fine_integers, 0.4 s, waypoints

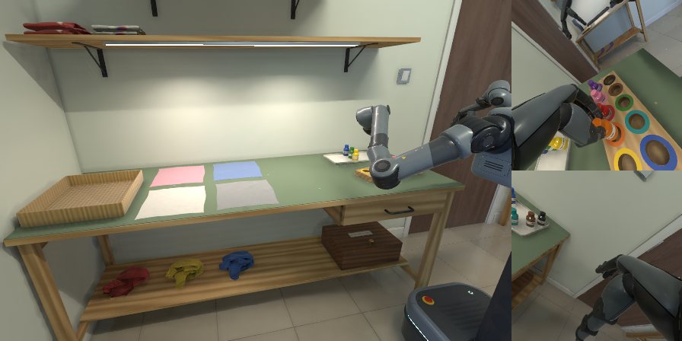R 520 -249 205, 0 0 -100, 100 0 0, 96, tips 17 -13 122, 29 106 123, 6 107 125, -18 107 121. L 469 267 111, 0 -1 -100, -30 95 -1, 14, tips 17 -32 123, 25 -61 124, 6 -63 125, -13 -42 57. Base. Camera -601 1061 489, 92 -16 -36, -17 -98 -2
52037,-24926,20511,-22183,-22205,33,9600,1685,-1263,12196,2906,10598,12349,560,10690,12459,-1797,10680,12108,46909,26653,11142,4790,-31010,91,1354,1677,-3189,12333,2479,-6111,12429,560,-6276,12452,-1350,-4223,5674,0,0,0

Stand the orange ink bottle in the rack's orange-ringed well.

52054,-24946,20550,-22225,-22210,6,9600,1683,-1259,12197,2905,10594,12350,560,10686,12460,-1797,10676,12109,46909,26653,10342,4849,-30993,81,0,1878,-4886,11792,2386,-5389,12199,560,-5498,12108,-1334,-4179,5712,1,1,1
